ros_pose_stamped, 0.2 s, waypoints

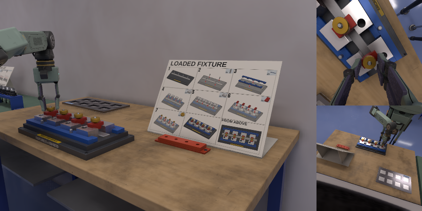R 518 -84 961, 0 0 -100, -85 52 0, 36. Base. Camera 95 -1038 1164, 72 66 -22, 67 -74 -2
pose: {position: {x: 0.5179, y: -0.0841, z: 0.9608}, orientation: {x: -0.488, y: 0.873, z: -0.002, w: 0.001}}
gripper: {position: 0.0357}
base: {forward: 0.0000, left: 0.0000, turn_left: 0.000}

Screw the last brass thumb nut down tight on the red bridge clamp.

pose: {position: {x: 0.5177, y: -0.0844, z: 0.9608}, orientation: {x: -0.488, y: 0.873, z: -0.002, w: 0.002}}
gripper: {position: 0.0384}
base: {forward: 0.0001, left: -0.0001, turn_left: 0.000}
